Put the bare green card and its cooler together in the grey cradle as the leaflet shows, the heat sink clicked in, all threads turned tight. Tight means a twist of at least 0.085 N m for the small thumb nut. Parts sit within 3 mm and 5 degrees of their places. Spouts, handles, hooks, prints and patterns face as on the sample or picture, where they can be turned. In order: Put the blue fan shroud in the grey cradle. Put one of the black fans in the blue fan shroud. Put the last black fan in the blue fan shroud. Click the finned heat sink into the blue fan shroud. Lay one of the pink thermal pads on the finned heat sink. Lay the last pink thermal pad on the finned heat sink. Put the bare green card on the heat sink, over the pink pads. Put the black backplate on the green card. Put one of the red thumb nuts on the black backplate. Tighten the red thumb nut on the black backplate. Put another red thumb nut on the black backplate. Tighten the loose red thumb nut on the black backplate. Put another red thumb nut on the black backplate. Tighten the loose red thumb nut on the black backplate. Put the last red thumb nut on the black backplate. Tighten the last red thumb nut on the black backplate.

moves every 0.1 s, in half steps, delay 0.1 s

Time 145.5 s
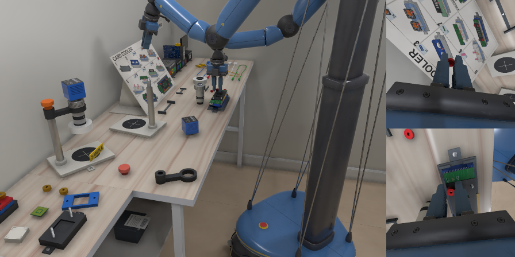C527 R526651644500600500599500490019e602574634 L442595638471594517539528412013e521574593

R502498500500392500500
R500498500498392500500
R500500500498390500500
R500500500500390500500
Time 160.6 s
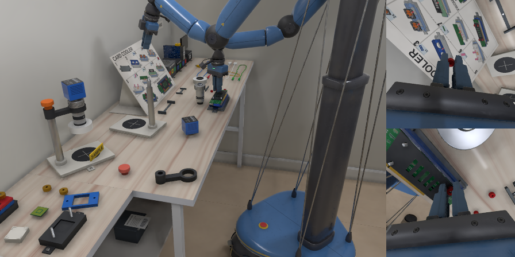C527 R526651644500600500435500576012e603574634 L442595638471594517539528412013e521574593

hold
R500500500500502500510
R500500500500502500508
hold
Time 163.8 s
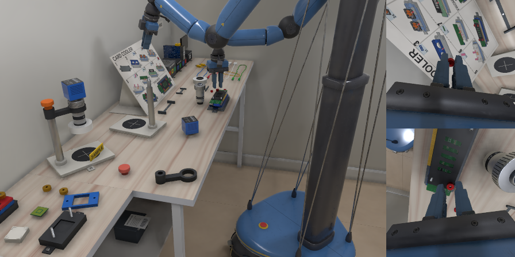C527 R526646644500600500401500484020e604575634 L442595638471594517539528412013e521574593

R500492500500538500500
R500492500500538500500
R500494500500536500500
R500494500500536500500
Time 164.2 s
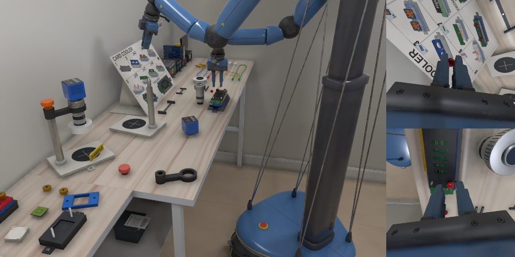C527 R526645644500600500401500513024e604575634 L442595638471594517539528412013e521574593

R500492500500538500500
R502492500500538500500
R502492500500536500500
R500492500500536500500
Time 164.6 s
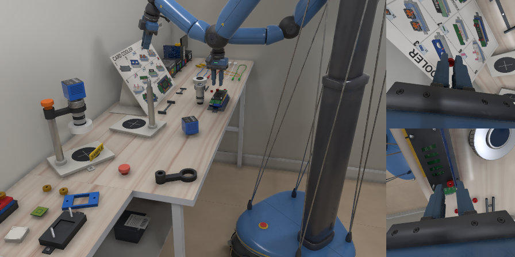C527 R526643644500600500409500541024e604575634 L442595638471594517539528412013e521574593

R500492500500536500500
R500494500500534500500
R500496500500522500500
hold
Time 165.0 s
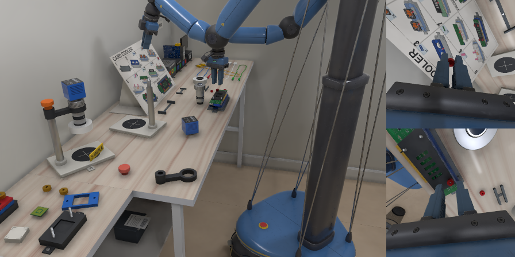C527 R526642644500600500421500561024e604575634 L442595638471594517539528412013e521574593

hold
hold
R502498500500512500500
R502496500500524500500
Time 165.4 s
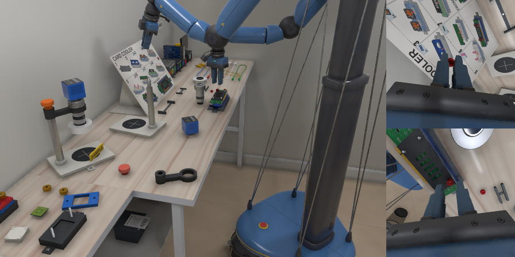C527 R526642644500600500424500565024e604575634 L442595638471594517539528412013e521574593

R503496503500520500500
R504498507500506500500
R505502511500490500500
R507504513500476500500
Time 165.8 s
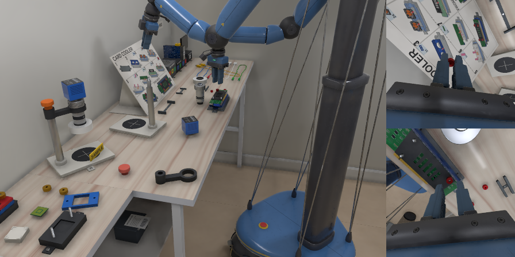C527 R526641646500600500427500569024e605575635 L442595638471594517539528412013e521574593

R507506515500468500500
R505506515500464500500 L502500500
R505506515500462500500 L512502497500496498500
R508506517500462500500 L525504494501492496500
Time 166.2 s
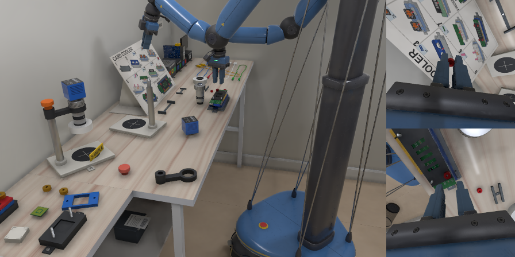C527 R528643649500600500412500547024e606576636 L443595638471594516540528412013e522575592

R508506517500462500500 L545514490503486493500
R508504517500462500500 L564524484502480491500
R507506515500464500500 L578532481502476489500
R507506515500464502500 L586542481503472487500
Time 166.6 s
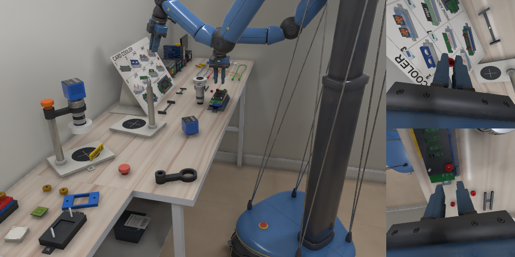C527 R529644653501600500402501519024e607576637 L456600635475596514553526420013e531580589

R508506517500464502500 L588548480503470487500
R508506517500462500500 L588550480501468487500
R507506515500462498500 L588550480501468485500
R505506515500464500500 L588552480501470485500
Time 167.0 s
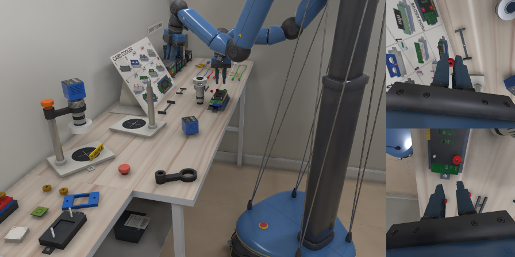C527 R531646656500600500400500490024e608577639 L475611631481598511574521436013e545587582

R506506517500464500500 L588552480499470488500
R508506517500462500500 L588550480499470488500
R508506517500462500500 L588550480499468488500
R507506515500464500500 L586552481500468490500
